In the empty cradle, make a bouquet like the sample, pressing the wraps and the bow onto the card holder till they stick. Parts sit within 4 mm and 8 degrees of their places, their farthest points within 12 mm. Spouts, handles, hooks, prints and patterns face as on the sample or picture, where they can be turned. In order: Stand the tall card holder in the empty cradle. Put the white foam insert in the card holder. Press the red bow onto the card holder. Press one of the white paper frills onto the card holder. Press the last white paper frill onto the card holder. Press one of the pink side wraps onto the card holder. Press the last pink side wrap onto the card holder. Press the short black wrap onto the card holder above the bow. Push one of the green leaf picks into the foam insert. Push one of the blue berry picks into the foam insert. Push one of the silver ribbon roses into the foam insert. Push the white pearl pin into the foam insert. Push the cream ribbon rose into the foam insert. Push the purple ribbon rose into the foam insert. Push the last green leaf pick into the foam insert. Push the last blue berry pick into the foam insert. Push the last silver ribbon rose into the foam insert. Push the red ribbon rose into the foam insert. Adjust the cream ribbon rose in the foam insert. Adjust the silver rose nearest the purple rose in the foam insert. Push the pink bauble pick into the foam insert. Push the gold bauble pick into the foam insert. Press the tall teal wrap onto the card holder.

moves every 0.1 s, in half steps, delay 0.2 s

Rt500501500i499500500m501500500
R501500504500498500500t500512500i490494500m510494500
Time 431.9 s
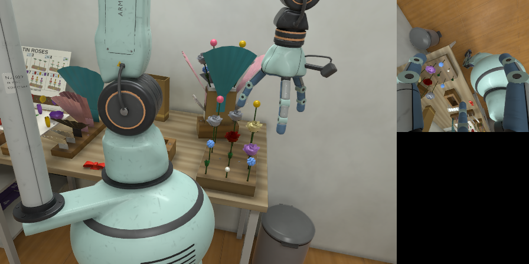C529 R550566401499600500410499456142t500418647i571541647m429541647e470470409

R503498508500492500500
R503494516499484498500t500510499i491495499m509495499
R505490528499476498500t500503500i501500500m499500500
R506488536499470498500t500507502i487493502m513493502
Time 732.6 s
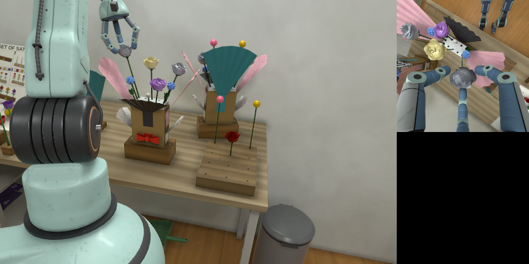C529 R446556495528594482406531517053t500465647i530517646m470517647e438489421

R496490502
R499496503
hold
R500500500
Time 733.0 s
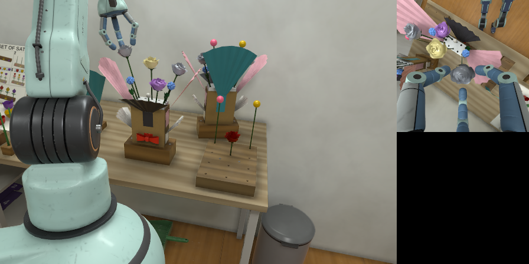C529 R445554496528594482406531517054t500465647i530518646m469518647e438490421

hold
Rt500506500i495497500m505497500
Rt500512500i490494500m511494500
Rt500506500i495497500m505497500
Rt500504499i494497498m506497498
Rt500503500i496498500m504498500
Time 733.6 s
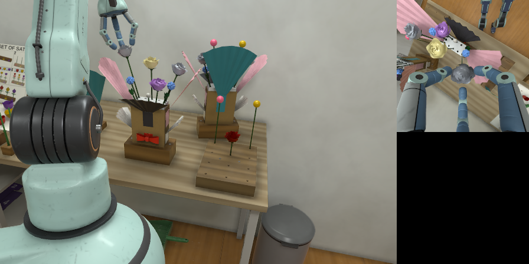C529 R445554496528594482406531517049t500468647i528516647m471516647e438490421

Rt500503499i497498499m504498499
Rt500506498i494496498m507496498
Rt500501500i499499500m501499500
Rt500503500i496498499m504498499
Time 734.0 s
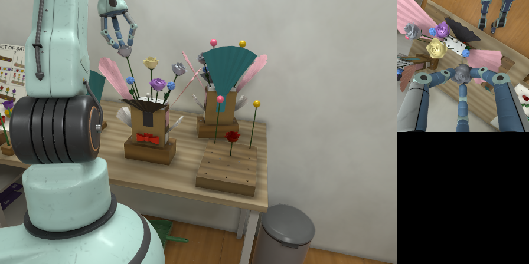C529 R445554496528594482406531517032t500476646i521512646m479512646e438490421

Rt500502500i496498499m503498499
Rt500504499m505497498
Ri496498499
hold
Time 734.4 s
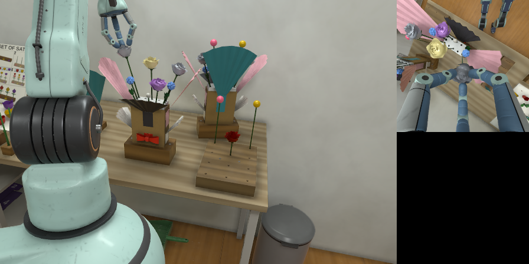C529 R445554496528594482407531517025t500479646i518510645m483510645e438490421

hold
Rt500499500i499500500m501500500
Ri501501500m499500500
Rt500498501i502501501m498501501
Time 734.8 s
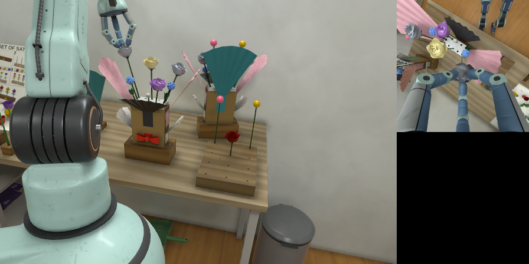C529 R445554496528594482406531517020t500481645i516509645m485509645e438490421

R502506499t500498501i502502501
R504510498m498501501
R505518497i502501501
R509524495t500499500
R509528495t500501500i499500500m501500500
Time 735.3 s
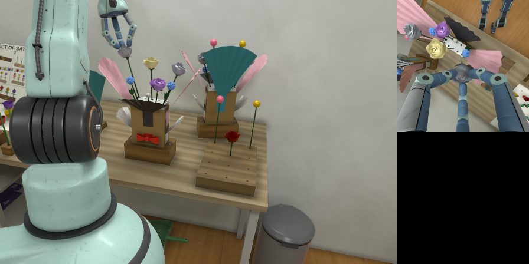C529 R445554496528594482407531517025t500479646i518510645m483510645e438490421

R509530495i498499499m502499500
R509528495t500503499i495497498m504498498
R509526495
R509522495t500502499i497498499m503498499
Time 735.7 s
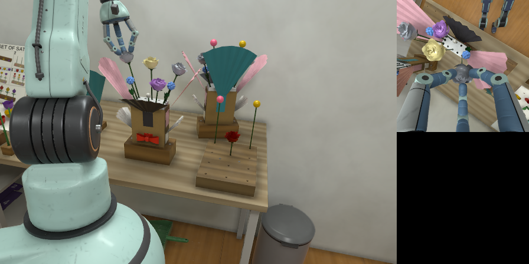C529 R446560495528594482407531517027t500478646i519511646m482511646e438489420

R505516497500498500500i498499499
R504510498498496501500i498499499
R504510498498496501500
R504510500498496501500
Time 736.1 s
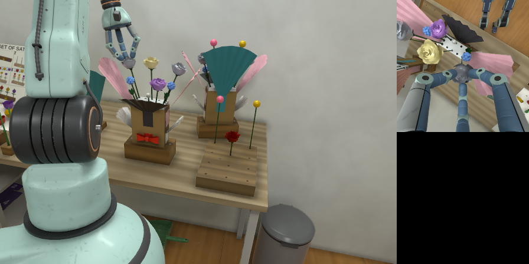C529 R448563494528594482406531516025t500479645i518510645m482510645e439489420

R504510500t500502500i497499499m504498499
hold
Rt500502499
Rm503498499
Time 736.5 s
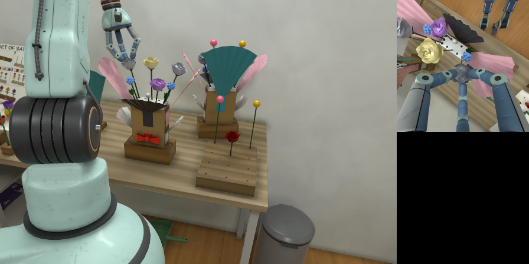C529 R448564494528594482406531514025t500479645i517510645m482510645e439489420

Rt500500499i499500500m502499499
R504506498t500500501
Rt500501500i498499500m503499499
Rt500502500i497498499m504498499
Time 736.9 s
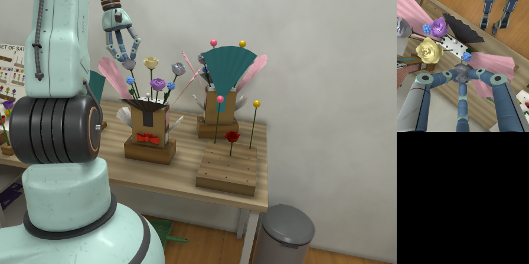C529 R448564494528594482406530514024t500479645i517510645m483510645e439489420

hold
R503504501t500502499
R499492503t500498500i501501500m499501500
R496480504t500489501i509505501m491505501
R495466503t500483502i516509502m484509502
R501458497501500502500t500486501m486508501
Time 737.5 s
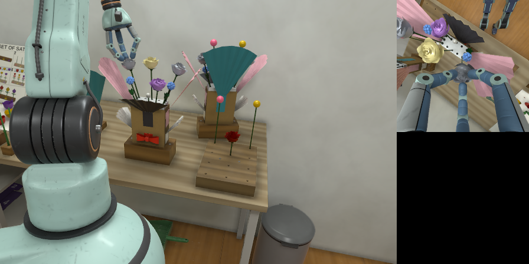C529 R448563494528594482406531514024t500479645i517510645m483510645e439489420

R523460479502504504500t500492500
R546466459503510505500
R565476438504514507500
R575484426505514506500
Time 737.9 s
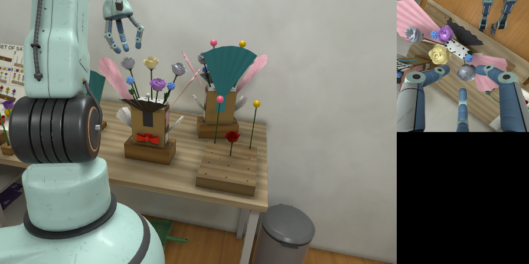C529 R451555491526595482406529516057t500463647i532518647m468518646e440487417

R576490421505514506500
R576498419505516506500
R576504421505516506500
R578508424506516504500
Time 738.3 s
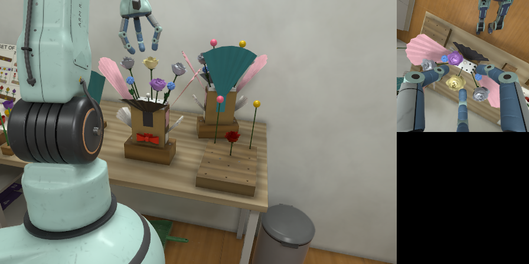C529 R466552475519597484406522527059t500462646i532519647m467519646e445478402

R583512433506514504500
R591514445504514504500
R600516463504512503500
R604518479504510500500
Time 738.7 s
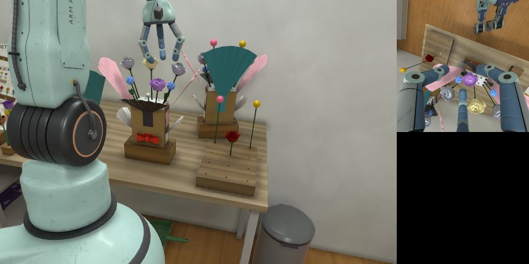C529 R484554459512598487409516539059t500462646i532519647m467519646e447473388

R605524491503508501500
R605528503503508501500
R606540514503508501500
R599550522504506500500
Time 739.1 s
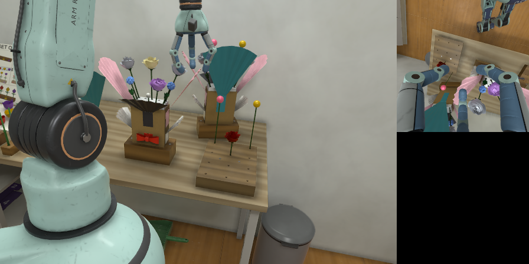C529 R506559455509599489412513546059t500462646i532519647m467519646e452474391

R588560527505508502500
R576570531506510504500
R565580534506510504500
R557590536506512504500
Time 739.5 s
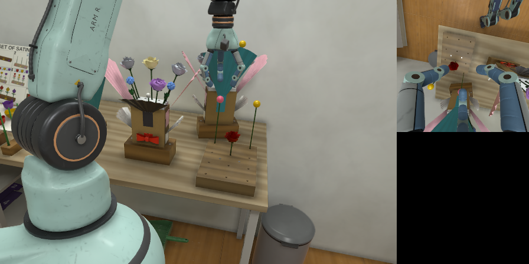C529 R527570459506600492415509552059t500462646i532519647m467519646e466480402

R544596538507514501500
R535600538507514501500
R524602535506512504500
R517600529504512504500
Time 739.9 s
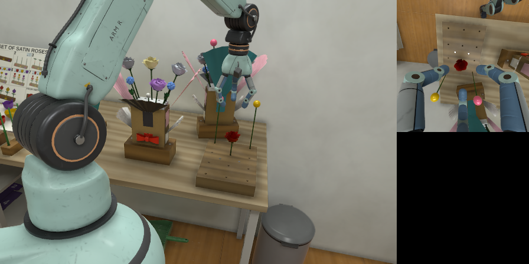C529 R538590467503600496420505560059t500462646i532519647m467519646e479490412

R509586522504508503500
R503574514503506501500
R498564505
R498554501
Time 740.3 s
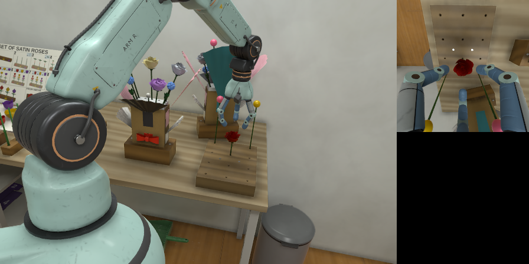C529 R542608472499600498425501566059t500462646i532519647m467519646e488502421

R500540500
R500528500
hold
hold
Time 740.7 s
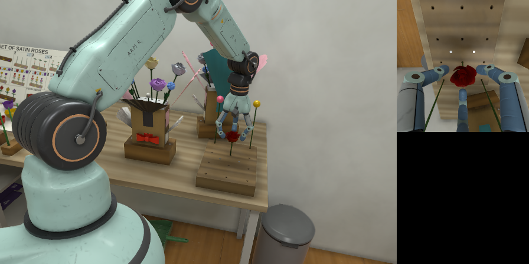C529 R542620473500600499426501567059t500462646i532519647m467519646e491507424

R500500500
hold
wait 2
Rt500512500i489494500m510494500
hold
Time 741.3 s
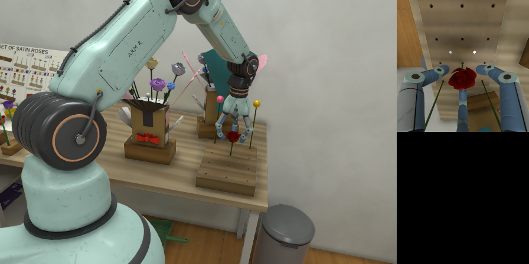C529 R542622473500600499426500567059t500462646i532519647m467519646e491508425

Rt500512500i489494500m510494500
Rt500500499i498498498m501500499
hold
hold
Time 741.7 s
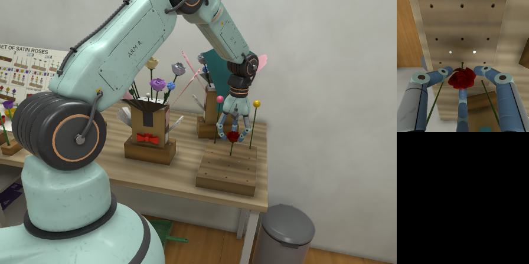C529 R542621473500600499426500567048t500469648i528517648m471516648e491508425

Ri498499499
hold
Rm502499500
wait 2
R500486500
R500472500
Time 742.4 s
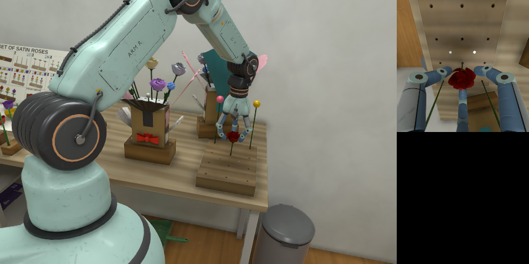C529 R542622473500600499426500567049t500468646i528516647m471517647e491508425

R500454500
R498440501
R493426508502498499500
R486416516501498497500
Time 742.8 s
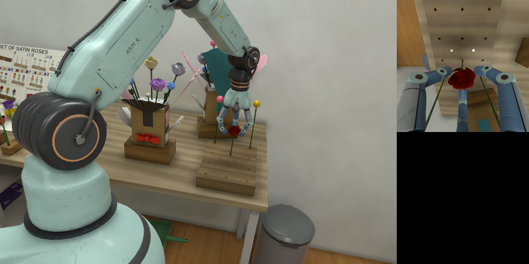C529 R542616473500600499426500567049t500468646i528516647m471517647e490505423

R480408522501498497500m502499499
R474402524501498497500t500501500
R469398523501498497500i499499500
R464400518501498497500t500510500i496498500m508495500
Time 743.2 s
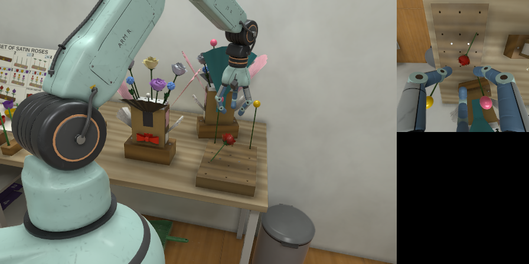C529 R538595477502600500425501566047t500468646i527516646m472516646e484498419

R462400513500498496500
R458400510500498496500t500504500i496498500m503498500
R454402507501498497500t500502500i496498500m503498500
R460418505501500497500i496498500
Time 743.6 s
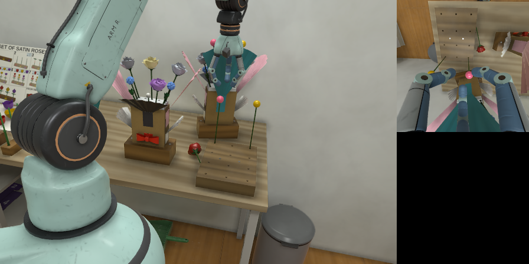C529 R530573480505600501424503565033t500477646i523514646m479512646e475490414

R479458502t500501500i500499500m501500500
Rt500501500i500499500m501500500
Ri499499500m501500500
R500500500t500504500i496498500m504498500
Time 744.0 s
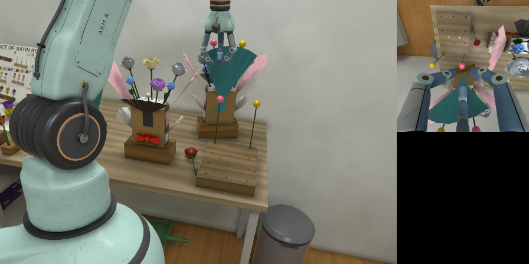C529 R524559481507600501424505565030t500477646i521512646m480511646e469485410

R500502496502504499500t500504500
R502506495502510499500t500505500i496498500m504498500
R506512490504520498500t500501500i499500500m500499500
R510518484504528498500t500505498i493496497m507496497
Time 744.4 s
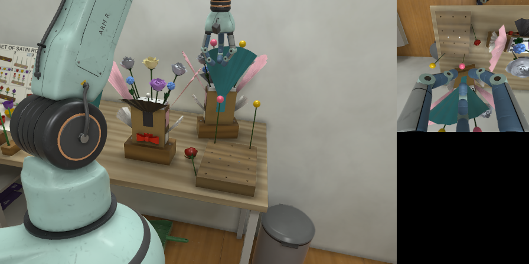C529 R524560481507600502425504566023t500481646i518510646m483510646e469485410

R510520479505534497500t500501500i499500500m500499500
R509520478505536497500t500506498i493496497m507496497
R508522476505536497500t500510495i488493493m512493493
R508522476505536497500t500499501i501500501m499501501
